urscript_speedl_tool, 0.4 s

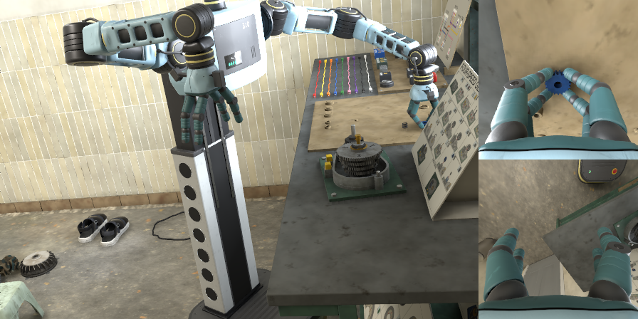R -115 363 1102, 0 100 0, 63 0 78, 112, tips 19 -66 131, 19 66 131, -19 66 131, -19 -66 131. L 513 653 1701, 0 100 0, -100 0 4, 14, tips 19 15 131, 19 -15 131, -19 -16 131, -19 15 131. Base. Camera 677, -6 37 93, 99 16 0

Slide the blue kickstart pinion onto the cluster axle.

speedl(in_tool([0.000, 0.000, 0.000, 0.00, 0.00, 0.00]), a=5) # right
rq_move(0) # right
set_thumb([0.000, 0.000, 0.000]) # right
set_index([0.000, 0.000, 0.000]) # right
set_middle([0.000, 0.000, 0.000]) # right
set_ring([0.000, 0.000, 0.000]) # right
speedl(in_tool([0.017, 0.016, -0.024, 0.00, 0.00, 0.00]), a=5) # left
rq_move(255) # left
set_thumb([0.000, -0.016, -0.005]) # left
set_index([0.000, 0.022, -0.011]) # left
set_middle([0.000, 0.024, -0.011]) # left
set_ring([0.000, -0.022, -0.008]) # left
set_base([0.000, 0.000, 0.000])
